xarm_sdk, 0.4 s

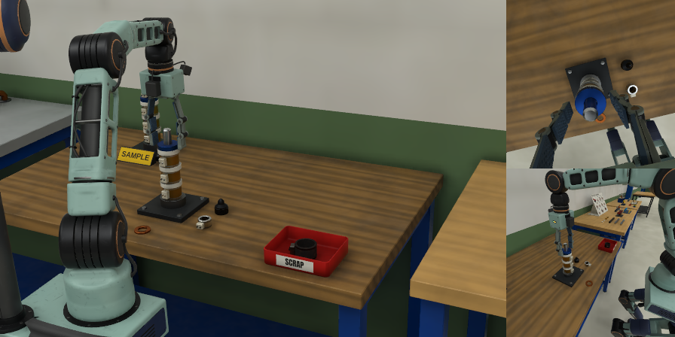R 548 161 198, 0 0 -100, -2 -100 0, 72. Base. Camera -905 -821 818, 82 42 -38, 44 -90 -4
arm.set_servo_cartesian([548.0, 161.5, 197.7, 180.0, -0.2, -1.4])
arm.set_gripper_position(444)
base.move(0.0, 0.0, 0.0)

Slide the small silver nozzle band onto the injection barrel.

arm.set_servo_cartesian([547.3, 160.3, 226.0, 180.0, -0.1, -1.4])
